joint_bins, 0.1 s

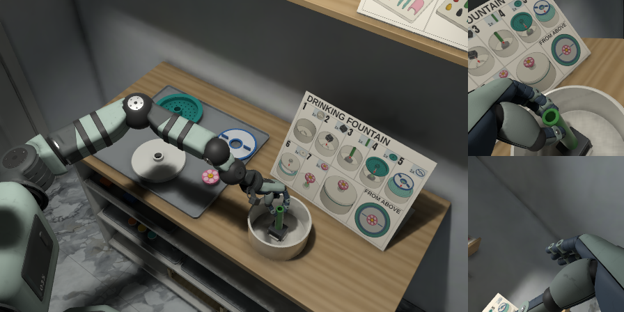R joints 136 123 52 132 9 -2 -11, 445 -335 341, 54 83 16, 83 -55 4, 81, tips 13 -10 103, 18 89 104, 3 90 105, -11 90 102. L joints 101 33 68 75 44 18 -14, 684 195 128, 21 -34 -92, -89 -46 -3, 15, tips 12 -25 105, 20 -52 105, 5 -52 105, -9 -37 47. Torso joints 674. Camera 503 -506 1193, 5 65 -76, 100 -8 0

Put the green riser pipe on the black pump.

128 128 128 128 128 128 128 255 128 128 128 128 128 128 128 128 128 128 128 128 128 128 128 128 128 128 128 50 128 128 128 128 128 128 128 128 128 128 128 128 128
